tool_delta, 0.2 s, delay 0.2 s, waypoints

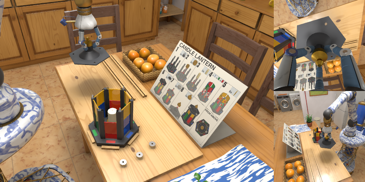R -207 495 969, -1 100 1, 31 -1 95, 31, tips 0 -23 144, 20 12 144, -21 12 145. Base. Camera 763, 2 61 79, 100 -3 0

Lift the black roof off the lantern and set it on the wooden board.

R500499539502499500485t500524487i470483480m531482479 B500500500
